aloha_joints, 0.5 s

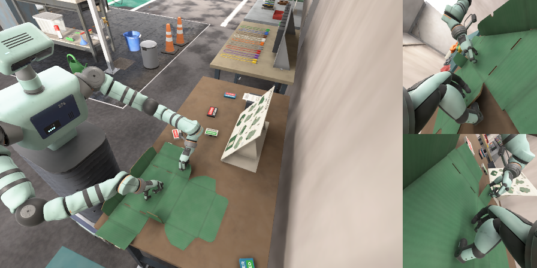R joints 67 29 -63 80 70 -54 2, 567 17 802, 26 -8 -96, 32 95 1, 26, tips 15 13 90, 13 66 91, 5 37 62. L joints 55 33 -19 55 114 -91 -52, 616 194 828, 13 -17 -98, -11 98 -19, 14, tips 14 -19 90, 15 -55 91, 5 -36 62. Torso joints 219. Base. Camera 942 -302 1695, -31 62 -72, 88 48 4
[0.963, 0.579, -0.332, 0.954, 1.982, -1.593, -0.907, 0.18, 0.014, -0.019, 0.090, 0.015, -0.055, 0.091, 0.005, -0.036, 0.062, 1.163, 0.503, -1.108, 1.404, 1.219, -0.950, 0.040, 0.32, 0.015, 0.013, 0.090, 0.013, 0.066, 0.091, 0.005, 0.037, 0.062, 0.219, 0.000, 0.000, 0.000]

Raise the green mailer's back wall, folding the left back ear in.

[1.039, 0.539, -0.353, 0.910, 1.961, -1.586, -0.870, 0.15, 0.013, -0.017, 0.091, 0.016, -0.045, 0.092, 0.005, -0.036, 0.062, 1.157, 0.496, -1.114, 1.393, 1.211, -0.945, 0.036, 0.32, 0.018, 0.012, 0.090, 0.013, 0.065, 0.093, 0.005, 0.037, 0.062, 0.218, 0.000, 0.000, 0.000]
